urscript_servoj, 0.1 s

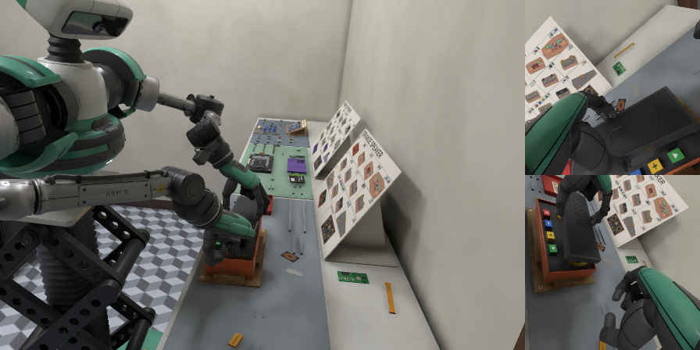R joints 103 84 -112 130 76 -42 10, 406 -214 929, 0 0 -100, 77 64 0, 10, tips 18 29 107, 18 64 108, 6 44 74, -10 41 66, -21 39 60. L joints 74 31 -84 121 35 -89 81, 427 -2 925, 0 0 -100, -100 9 0, 63, tips 15 -7 125, 24 -83 126, 7 -87 125, -10 -43 56, -22 -42 51. Torso joints 276. Base. Camera 453 -794 1347, 2 93 -37, 100 0 5
servoj([1.8058, 1.4623, -1.9603, 2.2703, 1.3179, -0.7313, 0.1759]) # right
rq_move(229) # right
set_thumb([0.018, 0.029, 0.107]) # right
set_index([0.018, 0.064, 0.108]) # right
set_middle([0.006, 0.044, 0.074]) # right
set_ring([-0.010, 0.041, 0.066]) # right
set_little([-0.021, 0.039, 0.060]) # right
servoj([1.2910, 0.5480, -1.4638, 2.1121, 0.6140, -1.5613, 1.4136]) # left
rq_move(87) # left
set_thumb([0.015, -0.007, 0.125]) # left
set_index([0.024, -0.083, 0.126]) # left
set_middle([0.007, -0.087, 0.125]) # left
set_ring([-0.010, -0.043, 0.056]) # left
set_little([-0.022, -0.042, 0.051]) # left
set_torso([0.276])
set_base([0.000, 0.000, 0.0000])

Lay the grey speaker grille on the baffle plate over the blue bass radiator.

servoj([1.8060, 1.4621, -1.9602, 2.2713, 1.3166, -0.7320, 0.1777]) # right
set_thumb([0.018, 0.030, 0.107]) # right
set_index([0.018, 0.063, 0.107]) # right
servoj([1.2889, 0.5483, -1.4652, 2.1109, 0.6111, -1.5587, 1.4139]) # left
rq_move(126) # left
set_thumb([0.016, -0.022, 0.124]) # left
set_index([0.024, -0.078, 0.126]) # left
set_middle([0.006, -0.077, 0.123]) # left
set_ring([-0.011, -0.043, 0.056]) # left
